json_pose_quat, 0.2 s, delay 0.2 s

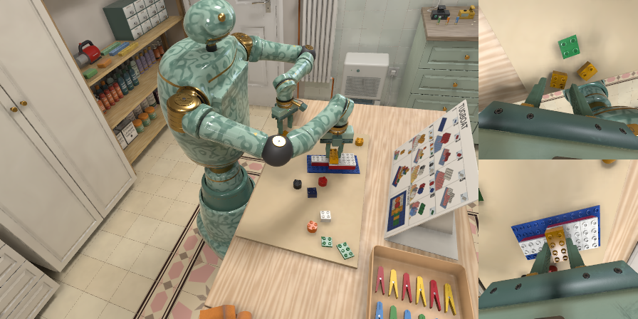R 515 -16 67, 0 0 -100, 98 21 0, 30. L 295 115 59, 0 -1 -100, -50 -87 1, 46. Base. Camera 558 -859 834, -34 65 -68, 93 36 -13
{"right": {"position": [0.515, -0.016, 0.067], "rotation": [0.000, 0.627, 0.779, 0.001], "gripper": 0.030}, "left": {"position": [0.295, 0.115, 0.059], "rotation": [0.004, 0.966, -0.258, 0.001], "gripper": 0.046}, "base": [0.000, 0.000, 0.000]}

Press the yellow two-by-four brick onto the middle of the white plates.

{"right": {"position": [0.515, -0.016, 0.065], "rotation": [0.001, 0.627, 0.779, 0.002], "gripper": 0.000}, "left": {"position": [0.294, 0.115, 0.059]}}
